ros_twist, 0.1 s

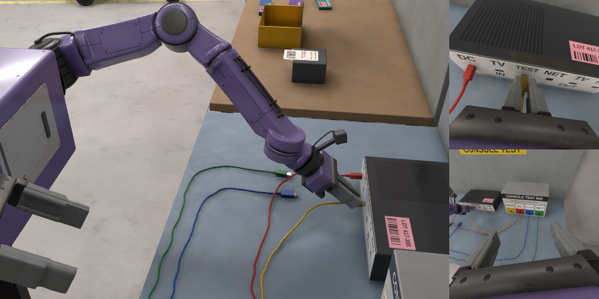R 368 -347 1261, 85 17 -50, 25 -96 11, 94. L 745 177 918, 76 -1 -65, -1 -100 0, 15. Base. Camera 590 -698 1647, -12 81 -57, 99 14 -1

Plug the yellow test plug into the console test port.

right_twist: {linear: {x: 0.000, y: 0.000, z: 0.000}, angular: {x: 0.00, y: 0.00, z: 0.00}}
right_gripper: {position: 0.094}
left_twist: {linear: {x: 0.023, y: -0.001, z: 0.002}, angular: {x: 0.00, y: 0.00, z: 0.00}}
left_gripper: {position: 0.000}
cmd_vel: {linear: {x: 0.000, y: 0.000}, angular: {z: 0.00}}
